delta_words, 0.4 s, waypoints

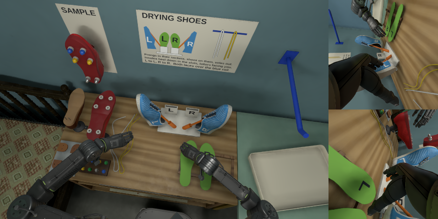R 146 1095 325, 21 88 42, -91 2 42, 81, tips 13 -11 103, 18 89 104, 4 90 106, -10 90 102, -23 88 86. L -207 991 366, -1 77 64, -100 0 -2, 81, tips 13 10 103, 17 -87 105, 4 -90 105, -10 -90 102, -23 -88 85. Base. Camera 1953, 0 88 47, 100 -1 0

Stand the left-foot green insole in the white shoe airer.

R left 17 down 26 near 31 tipnear 28 ccw 10 tipleft 9t500500500i500500500r500500500l500500500 L right 0t500500500i500498499m500501501r500500500l500500501 B500500500
